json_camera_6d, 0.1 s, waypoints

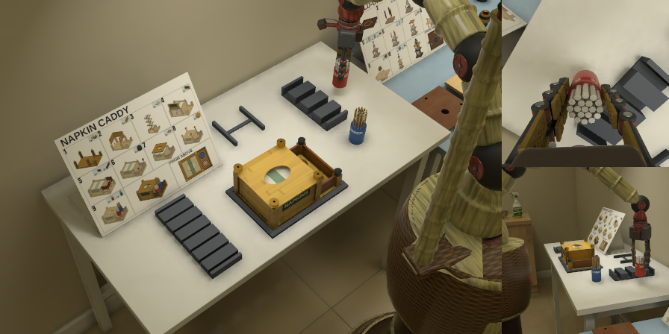R 293 -315 2066, 0 65 76, -17 75 -64, 46. Base. Camera 1447, 0 -66 -75
{"arm": {"position": [0.293, -0.315, 2.066], "rotation": [0.986, 0.132, -0.106, -0.169, 0.751, -0.639], "gripper": 0.046}, "base": [0.000, 0.000, 0.000]}

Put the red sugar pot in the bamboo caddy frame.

{"arm": {"position": [0.270, -0.260, 2.003], "rotation": [1.000, -0.016, 0.022, 0.027, 0.755, -0.656], "gripper": 0.037}, "base": [0.000, 0.000, 0.000]}
